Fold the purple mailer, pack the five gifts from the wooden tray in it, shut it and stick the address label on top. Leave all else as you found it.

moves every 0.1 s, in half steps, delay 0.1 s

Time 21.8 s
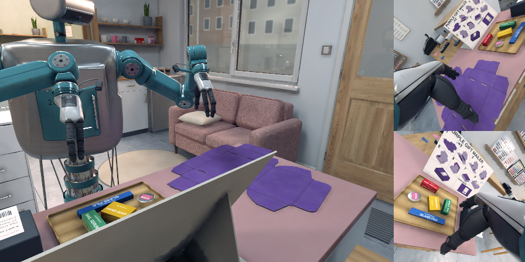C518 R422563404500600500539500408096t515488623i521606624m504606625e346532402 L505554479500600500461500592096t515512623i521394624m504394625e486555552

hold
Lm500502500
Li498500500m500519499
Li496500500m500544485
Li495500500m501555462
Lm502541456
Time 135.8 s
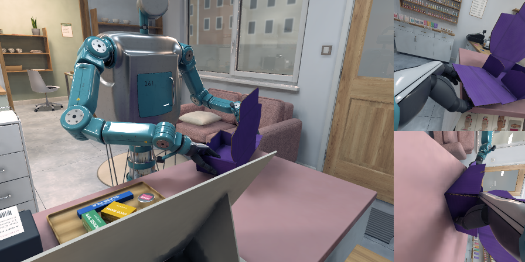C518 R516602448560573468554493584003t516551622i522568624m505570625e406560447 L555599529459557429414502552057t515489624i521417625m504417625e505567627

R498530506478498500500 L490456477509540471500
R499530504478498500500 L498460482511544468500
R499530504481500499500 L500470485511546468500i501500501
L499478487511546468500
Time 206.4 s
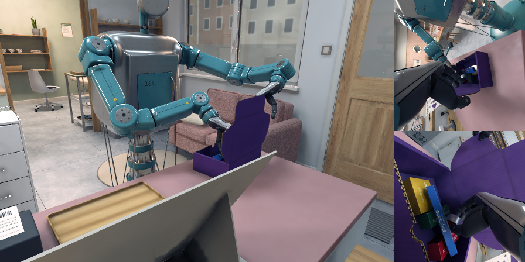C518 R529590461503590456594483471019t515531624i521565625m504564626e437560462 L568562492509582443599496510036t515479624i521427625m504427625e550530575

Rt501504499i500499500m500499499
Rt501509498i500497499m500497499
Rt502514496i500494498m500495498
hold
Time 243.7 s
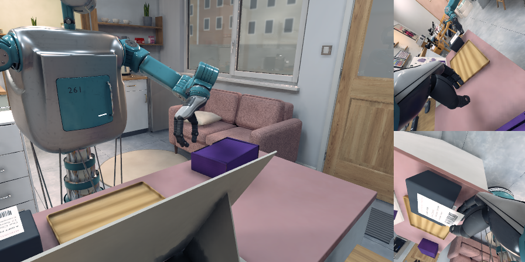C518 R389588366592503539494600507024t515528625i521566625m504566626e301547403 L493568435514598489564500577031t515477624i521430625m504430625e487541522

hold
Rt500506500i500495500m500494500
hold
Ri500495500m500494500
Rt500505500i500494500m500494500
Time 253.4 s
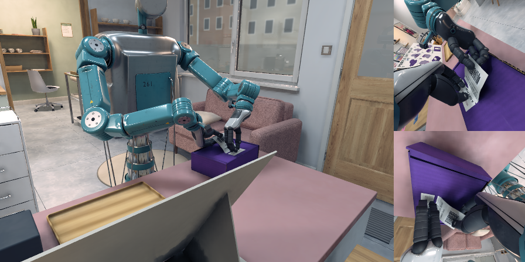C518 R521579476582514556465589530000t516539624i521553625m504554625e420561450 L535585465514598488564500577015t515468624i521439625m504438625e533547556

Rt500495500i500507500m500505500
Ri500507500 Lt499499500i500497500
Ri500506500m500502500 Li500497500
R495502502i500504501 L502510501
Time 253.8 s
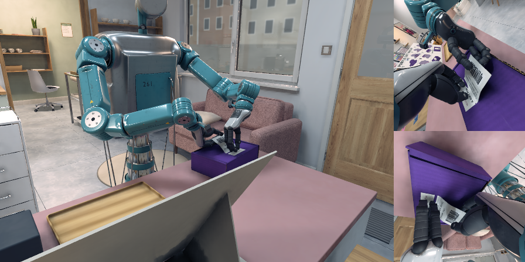C518 R521579476582514556465589530010t516534624i521559625m504560626e420561450 L535585465514598488564500577014t515467625i522438626m504438625e533547556

R484502513i500499501
R475500520
R471500523i500497500 Li499498501
R474502518496496499500 Lt501500500i499499501
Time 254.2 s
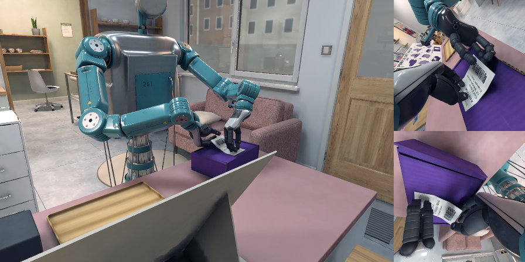C518 R518579479582514556465589530012t516534624i522562626m504561625e417562450 L535585465514598489564500577014t514467625i522438625m504438625e533547556

R477502510486492492500
R481500499474486483500 Lt501500500
R485498490465478475500
R484496481457474472500
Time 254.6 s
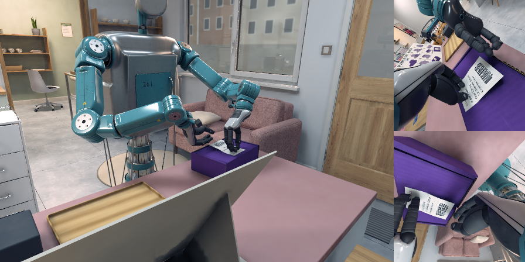C518 R512579481579515559469593518011t516534624i521560626m504561625e412563449 L535585465514598488564500577014t514468625i521438626m504438625e533547556

R484496476455474472500 Lt502500499
R482496474456476470500
R481496473456476470500 Li501498500
R479494472455476472500 Lt500501500
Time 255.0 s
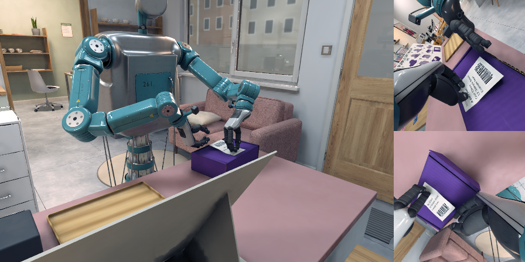C518 R508578476570520569494597478011t516534624i521560626m504561625e404560444 L535585465513598488564501577014t516468624i521439625m504438625e533547556

R479494472457474472500
R483496472457474472500 Lt499498500i500502500m500502500
R488498470455476472500e464480483 L502510501t500492498i500506498m500504498
R495498468456476470500 Lt501486496i499510497m500505498
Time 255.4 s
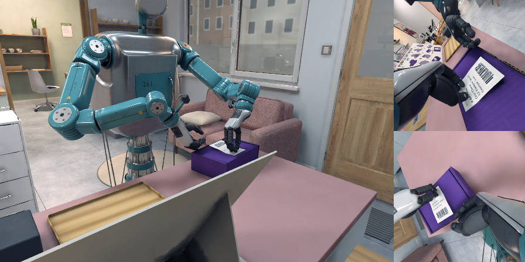C518 R503577470561529573520584449011t516534624i521560626m504561625e396556441 L535585465513598488564501577013t516467624i521439625m504439625e533547556

R502500467456474470500 Lt501488496
R511504468455474472500 L501508503t500496499i500503500m500501500
R516504470455476472500 L501508503t499511504i501492503m500496502
R519502473456476470500 L501510503i501490503
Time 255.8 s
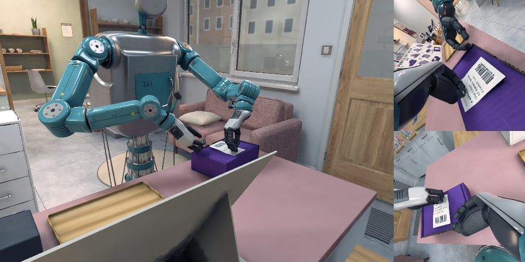C518 R503578464556540573545560433011t516534624i521560626m504561625e393554439 L535585465514598488564500577000t516457621i520446623m504443624e533547556

R518504475456476470500 Li501489503m500496501
R515504478455476472500 Lt500507501i501489503
R514504482455476472500 L502512501t500507501i501489503
R510510485463478475500 Lt500508501i500488503
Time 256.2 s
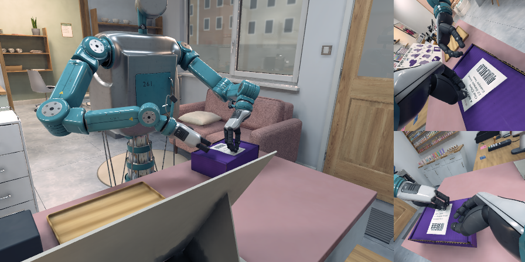C518 R507579458552553567569519430011t516534624i521560626m504561625e392552438 L535585465514598488564500577009t515465624i521443624m504438625e533547556

R509518488477486482500 Li500488503
R506526491488494491500 L500510500t500505501i500487503
R501530496
R500524500 Li501487503
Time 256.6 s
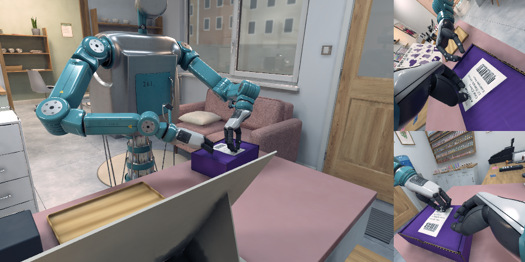C518 R509583456553557563577500436011t516534624i521560626m504561625e392552438 L535585465514598488564500577015t515469624i521441625m504438625e533547556

R500512500500500500500 Li501487503
Lt501502501i501486503
Rm500500501 Lt501501501
Li501486503
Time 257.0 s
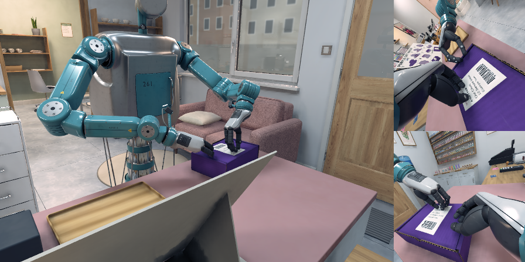C518 R509585456553557563577499436011t516534624i521560626m504560625e392553439 L535585465514598488564500577016t515470625i521440625m504438625e533547556

L501512496t501500500i501486503
L508510490i501485503
L509510488
Rm499500500 L505508493
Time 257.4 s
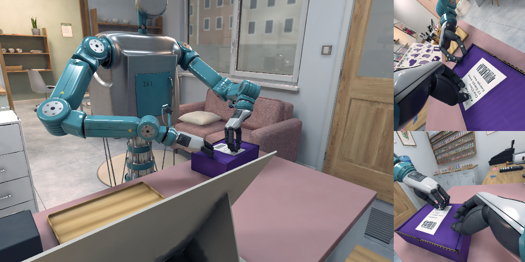C518 R509585456553557562577499436011t516534624i521560626m505560625e392553439 L536585465513598489564500577016t516470625i521439625m504438625e533546555

L497510503t500499500
L487512510
L479512515t499498500i500492501
L475512520i501494501
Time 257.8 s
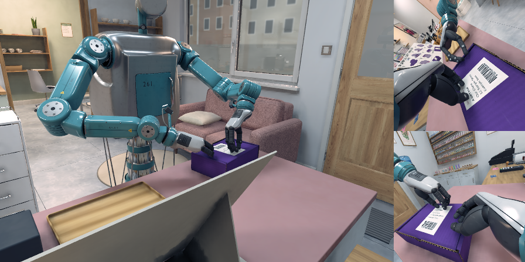C518 R509585456553557563577499436011t516534624i521560626m504559625e392553439 L535585465514598488564501577019t516469625i521433627m504438625e533547556

Rm499502501 L473512524i501498500
L473510524i501501500
L473510524i501503500
L473510524i501504499
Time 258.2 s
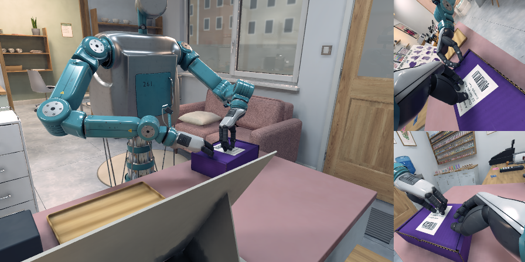C518 R509585456553557563577499436011t516534624i521560626m504559625e392553439 L530585469514598487564501577019t515468625i521429627m504438625e533550561

L473512524i501505499
L473510524i501505499
Rm500503502 L475510525i501504500
L476510523i500503500
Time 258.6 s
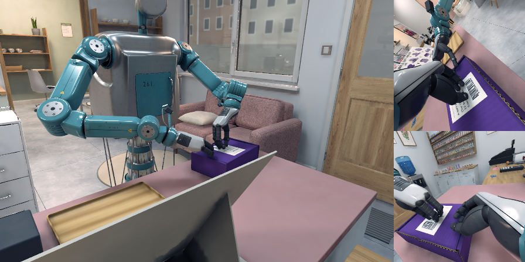C518 R509585456553557563577499436011t516534624i521560626m504559625e392553439 L524585473514598488564501577016t515468625i521436626m504438625e533553565

L479510520i500502500
L482510519
L485510516
L489508511i501498500
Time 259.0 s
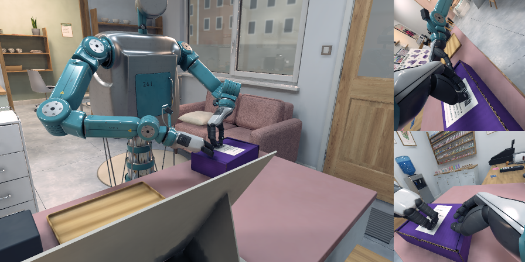C518 R509585456553557563577499436011t516534624i521560626m504559625e392553439 L520586478514598488564501577013t515468625i521441625m504438625e533555569

Rm500504502 L493508506
Li500497501
Lt502501500i500497501
R500508500 Lt503501499i500496501
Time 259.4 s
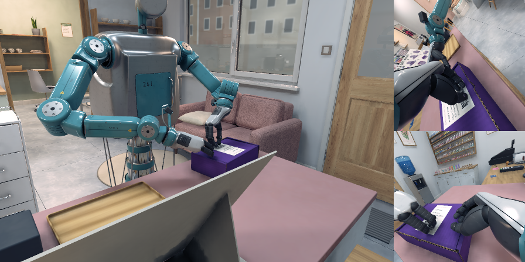C518 R509585456553557563577499436011t516534624i521560626m505559625e392553439 L518586479514598488564500577013t514468625i521441625m504438625e533555570

hold
R500496500t499494500i500506500m499511501 L501492503t502506500i500490501m500495500
R500478500t499488501i500511500m499519501 L501462503t500511500i500483501m500490500
R496456499t500484500i500516500m499521499 L510438517t499515500i500482500m500485500
R485442494t500487500m500511499e487468480 L526436549t499511500i500490499
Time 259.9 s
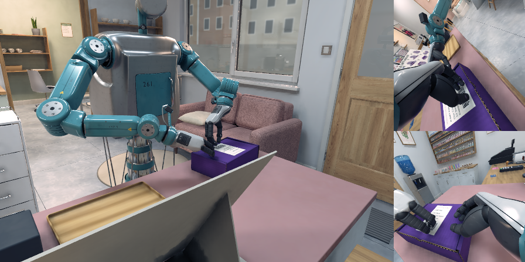C518 R509582456553557563577500436029t515526624i521568626m504573626e392551438 L519581479514598489564500577031t516475624i521428626m504431625e535553570

R468442488m500502499e469456475 L540448578i500497500
R448450475e449448478 L548458596i500501500
R433458469 L551466606
R427462467 L554468609
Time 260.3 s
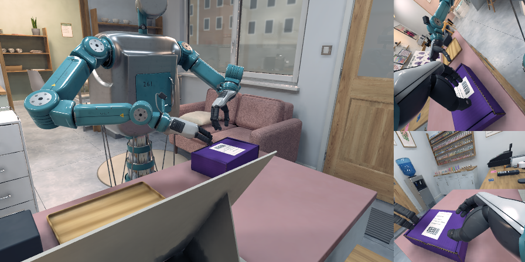C518 R502571453553557562576500435047t515516624i522577626m504579625e385544434 L526571494514598488564500577047t515484624i521422625m504422625e540549582

R431464468 L552470607
R438468471 L549472599
R451476476 L539476580
R464482483 L528484559
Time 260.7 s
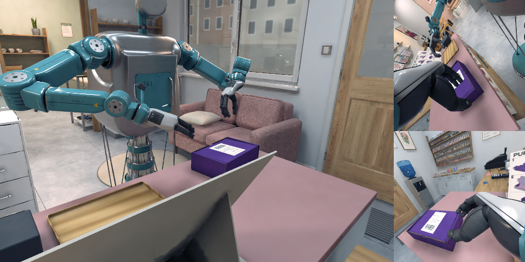C518 R487563446553557562576500435047t515516624i522577626m504578625e371529432 L537564516514598488564500577047t515484624i521422625m504422625e543543604

R478490491 L518492535
R491496496 L509496514
hold
hold
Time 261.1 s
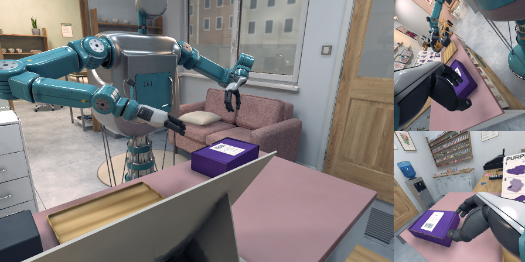C518 R482561444553557563576500436047t515516624i522577626m504578625e366523432 L541561525514598488564500577047t515484624i521422625m504422625e542539612

hold
hold
hold
hold
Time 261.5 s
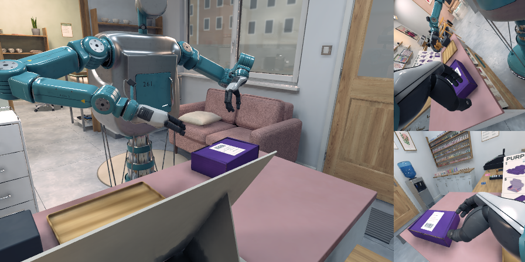C518 R482561443553557563577500436047t515516624i522577626m504578625e366523432 L541561525514598489564500577047t515484624i521422625m504422625e542539612

hold
hold
hold
hold
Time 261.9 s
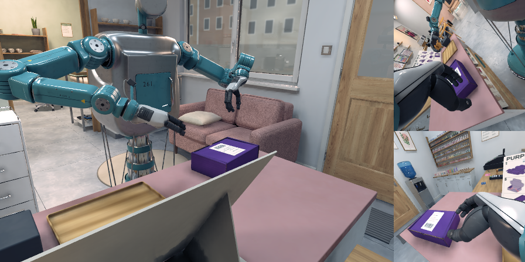C518 R482561443553557563577500436047t515516624i522577626m504578625e366523432 L541561525514598489564500577047t515484624i521422625m504422625e542539612

done
